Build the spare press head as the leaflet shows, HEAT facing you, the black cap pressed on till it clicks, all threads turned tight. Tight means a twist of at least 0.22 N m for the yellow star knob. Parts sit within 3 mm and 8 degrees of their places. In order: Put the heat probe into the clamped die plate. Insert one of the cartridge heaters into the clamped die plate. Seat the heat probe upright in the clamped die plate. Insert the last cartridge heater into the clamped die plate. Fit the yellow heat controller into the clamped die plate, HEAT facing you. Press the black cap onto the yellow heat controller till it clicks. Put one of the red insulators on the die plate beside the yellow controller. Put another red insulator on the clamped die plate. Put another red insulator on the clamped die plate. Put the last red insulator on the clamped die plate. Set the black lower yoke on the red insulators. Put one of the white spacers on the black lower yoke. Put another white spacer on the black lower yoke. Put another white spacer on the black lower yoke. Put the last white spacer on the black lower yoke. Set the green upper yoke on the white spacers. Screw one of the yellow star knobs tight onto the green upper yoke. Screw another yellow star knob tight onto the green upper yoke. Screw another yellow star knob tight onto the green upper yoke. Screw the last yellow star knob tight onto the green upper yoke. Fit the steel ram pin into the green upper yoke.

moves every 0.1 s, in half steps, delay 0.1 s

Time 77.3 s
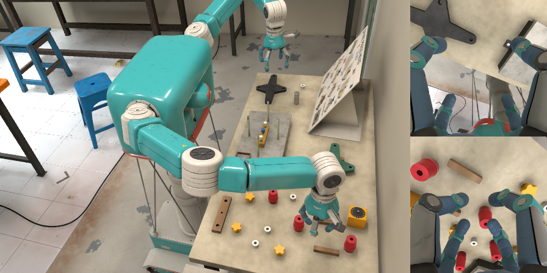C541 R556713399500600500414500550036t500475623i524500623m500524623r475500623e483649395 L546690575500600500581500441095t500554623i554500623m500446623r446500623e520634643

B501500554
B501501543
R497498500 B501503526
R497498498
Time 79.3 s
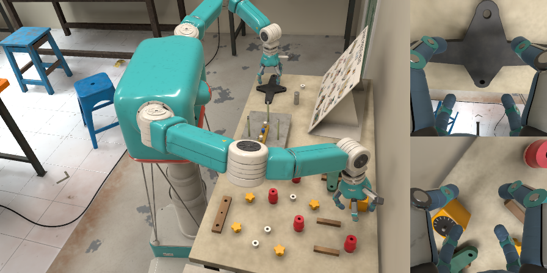C541 R585724417519598494408520534064t500461623i538500623m500538623r461500623e506654402 L548729605499600500550500413095t500554623i554500623m500446623r446500623e503648655

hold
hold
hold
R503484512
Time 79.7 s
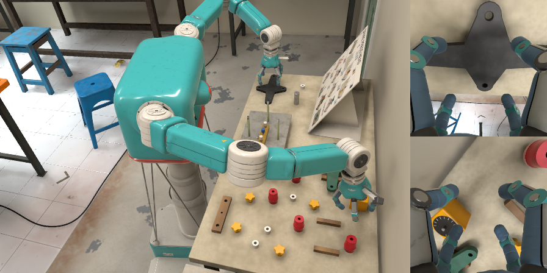C541 R585724417519598494408520534064t500461623i538500623m500538623r461500623e506654402 L548729605500600500550500414095t500554623i554500623m500446623r446500623e503648655

R509474527501502498500
R522478557501504498500
R529494575500506500500
R526510565500506500500
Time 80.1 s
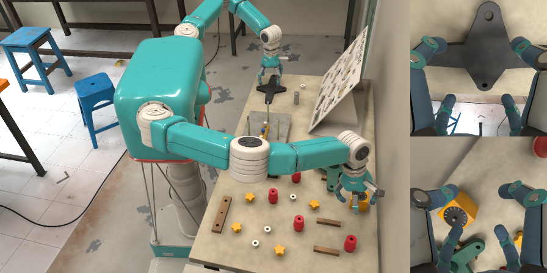C541 R588721423519598494408520535064t500461623i538500623m500538623r461500623e509653406 L548729605500600500550500414095t500554623i554500623m500446623r446500623e503648655

R515518539
R505514516
hold
R499498502
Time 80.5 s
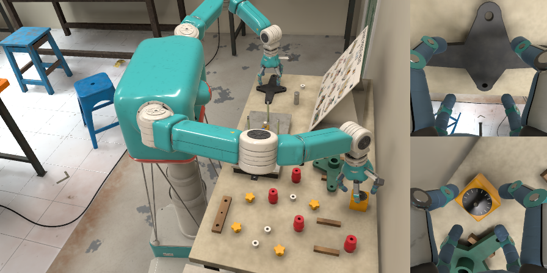C541 R592724433519598494409520538064t500461623i538500623m500538623r461500623e514656413 L548729605500600500550500414095t500554623i554500623m500446623r446500623e503648655

hold
R498500499t500504500i496500500m500496500r504500500
R498508499t500505500i495500500m500495500r505500500
R501520498500498500500t500505500r505500500
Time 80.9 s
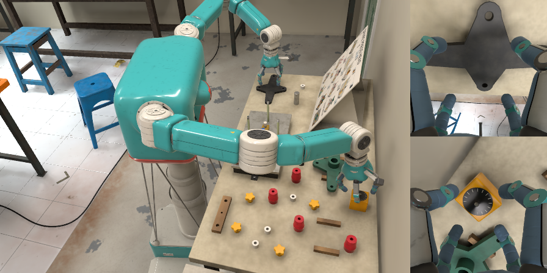C541 R592725433519598494409520537063t500462623i538500623m500538623r462500623e514656413 L548729605500600500550500414095t500554623i554500623m500446623r446500623e503648655

R502528497t500505500i495500500m500495500r505500500
R504532498t500505500i495500500m500495500r505500500
R503528500t500505500i495500500m500495500r505500500
R503522500t500501500i495500500m500495500r505500500
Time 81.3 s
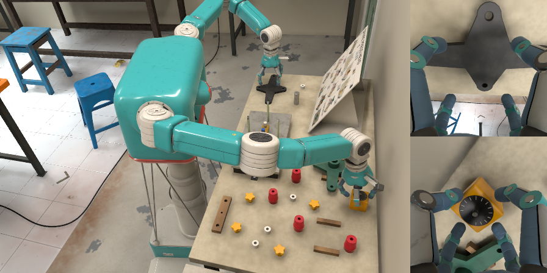C541 R593730432519598494409520537051t500468623i532500623m500532623r467500623e515660415 L548729605500600500550500414095t500554623i554500623m500446623r446500623e503648655

R501514498t500499500i495500500m500501500r505500500
R500508500i495500500r505500500
Ri499500500m500501500r503500500
Rt500507498i493500498m500491498r508500497
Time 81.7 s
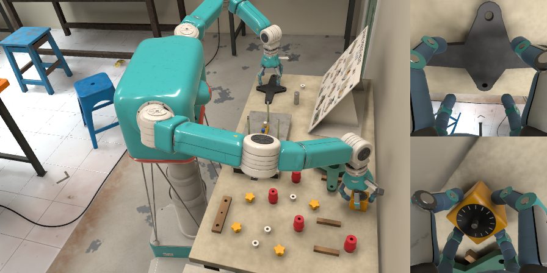C541 R593734432519598494409520537050t500468624i528500623m500532623r472500624e515662416 L548729605500600500550500414095t500554623i554500623m500446623r446500623e503648655

R498498499t500512496i485500494m500483495r515500494
Rt500516494i479500491m500478492r521500491
Rt500515495
hold
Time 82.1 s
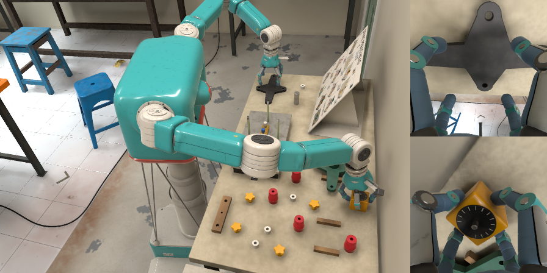C541 R593735432519598494409520537046t500470623i527500623m500529623r473500623e515662416 L548729605500600500550500414095t500554623i554500623m500446623r446500623e503648655

hold
R486488505
R473482509
R464490511
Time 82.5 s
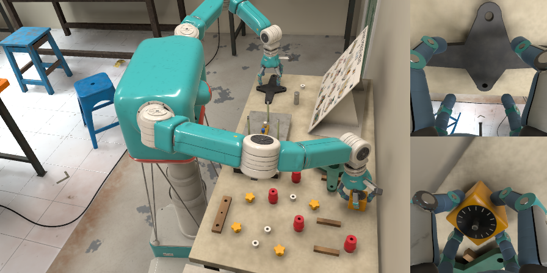C541 R592734433519598494409519537046t500470623i527500623m500529623r474500623e515662415 L548729605500600500550500414095t500554623i554500623m500446623r446500623e503648655

R462504511
R475508506
R490502503
hold
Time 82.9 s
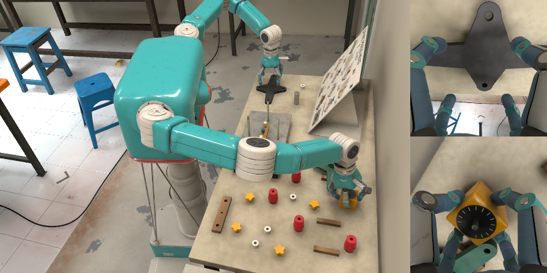C541 R586735435519598494409520537046t500470623i527500623m500529623r474500623e512659410 L548729605500600500550500414095t500554623i554500623m500446623r446500623e503648655

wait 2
R499496502t500507498i490500497m500490497r510500497
R499494502t500501500i499500500m500499500r501500500
Rt500499500i501500500m500501500r499500500
R498492499t500497500i503500500m500503500r497500500
R498490499t500496500i503500500m500503500r497500500
R500486500t500492500i510500500m500508500r490500500
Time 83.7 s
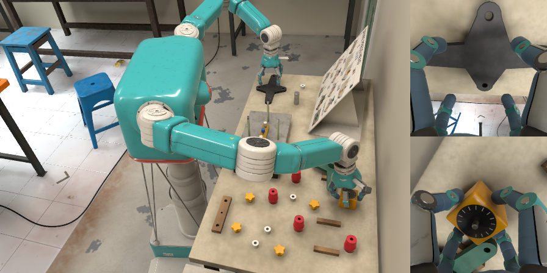C541 R586734435519598494409519537050t500468623i529500623m500531623r471500623e512659410 L548729605500600500550500414095t500554623i554500623m500446623r446500623e503648655

R499472502t500494500i509500500m500506500
R497454500m500505500
R498450499502500507500t500499500
R501458498505500516500
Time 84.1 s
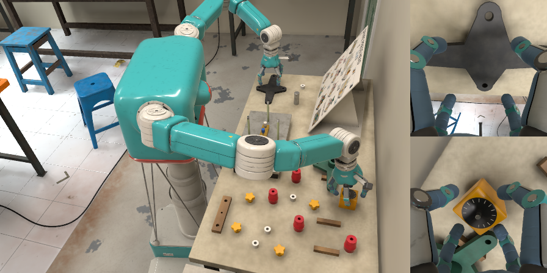C541 R586729435519598494409520537063t500461623i537500623m500538623r463500623e511656409 L548729605500600500550500414095t500554623i554500623m500446623r446500623e503648655

R503474500508500526500
R503486500509500527500
R500496500505500516500
hold
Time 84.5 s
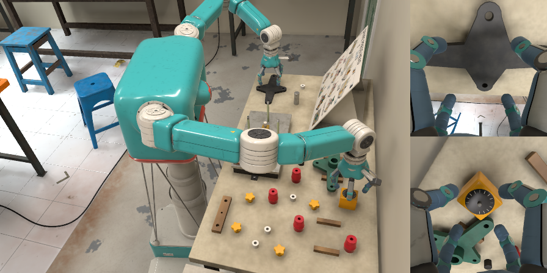C541 R586723434503600499407503537064t500461623i538500623m500538623r462500623e515657415 L548729605500600500550500414095t500554623i554500623m500446623r446500623e503648655

hold
R497496500500500500500
R498498499t500504500i496500500m500496500r505500500
R498508499t500505500i495500500m500495500
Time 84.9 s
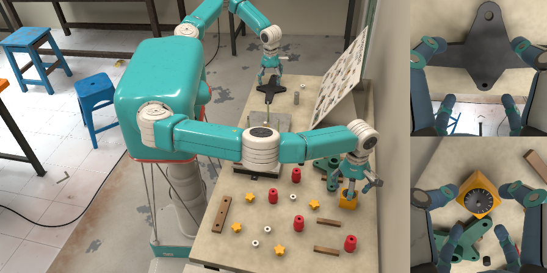C541 R586723435501600500407501537064t500461623i538500623m500538623r462500623e516657417 L548729605500600500550500414095t500554623i554500623m500446623r446500623e503648655

R498522499t500505500i495500500m500495500r505500500
R497530500t500505500i495500500m500495500r506500500
R499534502t500505500i495500500m500495500r506500500
R498528499t500505500i495500500m500495500r506500500
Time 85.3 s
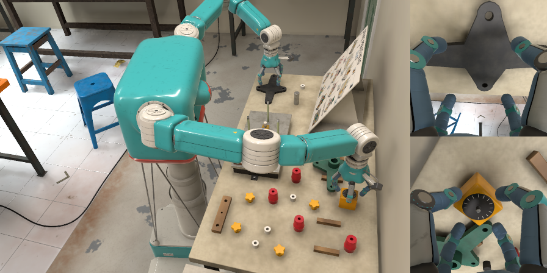C541 R586727434500600500407500537054t500467623i534500623m500534623r467500623e516660417 L548729605500600500550500414095t500554623i554500623m500446623r446500623e503648655

R498522499t500505500i495500500m500495500r506500500
R497514500t500500499i495500500m500499500r506500500
R497508500t500499500i495500500r501500500
Rt500504499i496500499m500495499r504500499
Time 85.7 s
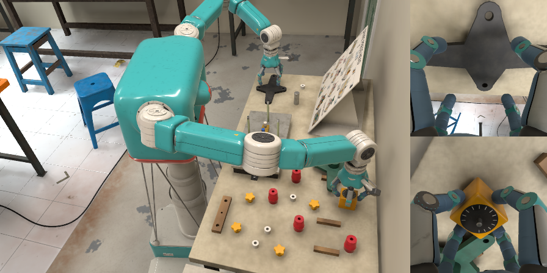C541 R586733434501600500407501537047t500470624i529500623m500531624r472500624e516663418 L548729605500600500550500414095t500554623i554500623m500446623r446500623e503648655

R500500500t500511497i489500496m500487496r512500495
Rt500516495i482500493m500480493r520500492
Rt500516494i480500491m500478491r521500490
Ri481500492r521500491
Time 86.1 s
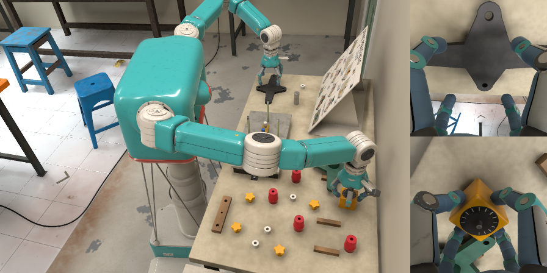C541 R586733434501600500407501537045t500471623i527500623m500530623r474500623e516663418 L548729605500600500550500414095t500554623i554500623m500446623r446500623e503648655

hold
R497496500
R497484500
R497466500
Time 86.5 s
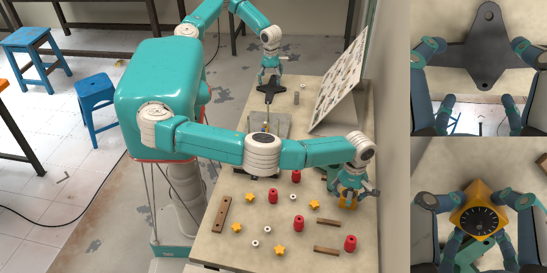C541 R586733435501600500407501537044t500472623i527500623m500529623r474500623e516663418 L548729605500600500550500414095t500554623i554500623m500446623r446500623e503648655

R487436507
R471414515
R445410526e467432455
R421420538e459428451
